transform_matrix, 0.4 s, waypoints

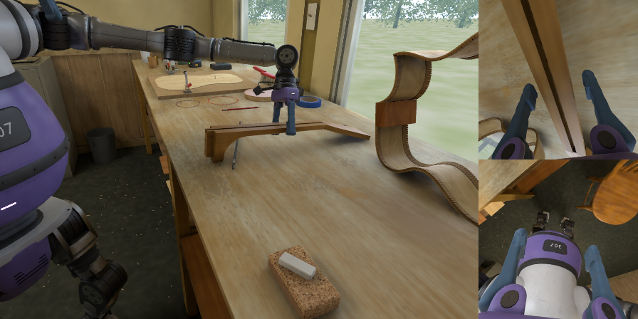R 307 24 1241, 0 0 -100, 0 -100 0, 100. L 631 488 928, 12 -36 -92, -68 65 -35, 80. Camera 833 -307 1249, -35 81 -46, 92 40 1
right matrix: 1.000 0.001 0.000 0.307 0.001 -1.000 0.001 0.024 0.000 -0.001 -1.000 1.241; gripper: 0.100
left matrix: -0.724 -0.679 0.122 0.631 -0.669 0.648 -0.365 0.488 0.168 -0.346 -0.923 0.928; gripper: 0.080

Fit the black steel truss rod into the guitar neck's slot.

right matrix: 1.000 0.001 -0.001 0.307 0.001 -1.000 0.001 0.024 -0.001 -0.001 -1.000 1.241
left matrix: -0.658 -0.739 0.144 0.616 -0.737 0.593 -0.324 0.498 0.154 -0.319 -0.935 0.965
